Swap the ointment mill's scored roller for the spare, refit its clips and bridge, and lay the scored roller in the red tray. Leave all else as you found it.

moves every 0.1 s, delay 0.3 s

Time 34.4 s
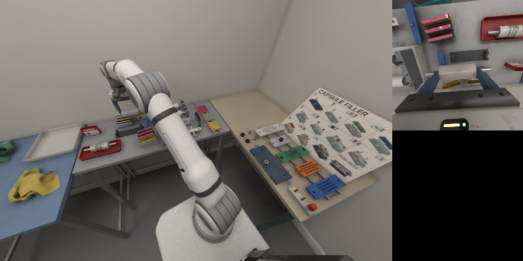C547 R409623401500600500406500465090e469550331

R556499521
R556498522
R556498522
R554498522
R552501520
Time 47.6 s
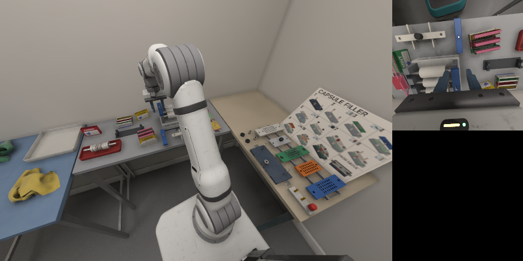C547 R446623393500600501406500466041e492530316

R503548485
R502543494
R501532498
R500519500
R500510500
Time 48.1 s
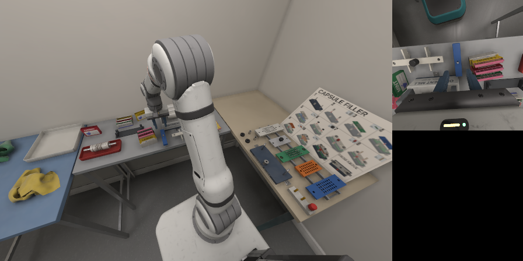C547 R450641378500600500406500466041e491530314

R500504500
hold
hold
hold
R500505500
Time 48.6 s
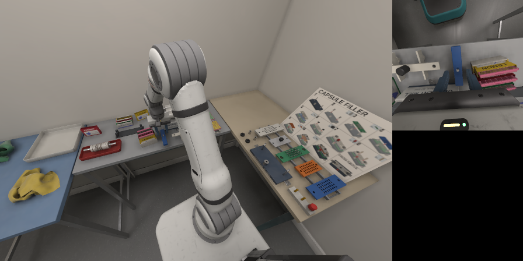C547 R450648378500600500406500466041e490531317

R500511500
R500521500
R500526500
R500523500
R500516500
hold
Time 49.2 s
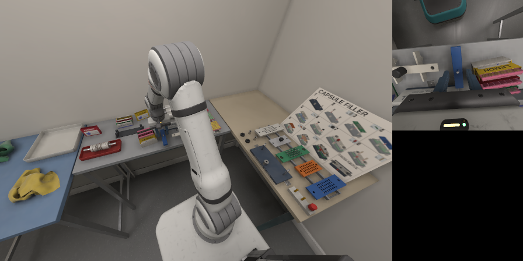C547 R450654378500600500406500466041e487534320

R500503500
hold
R500500500500500500460
hold
hold
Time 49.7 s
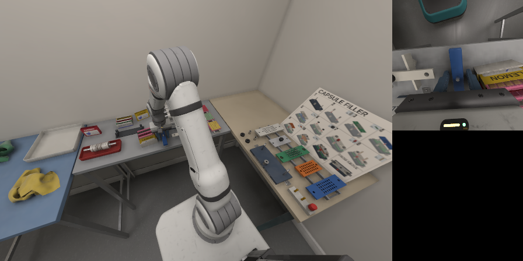C547 R450660378500600500406500466041e486535322

hold
hold
hold
hold
hold
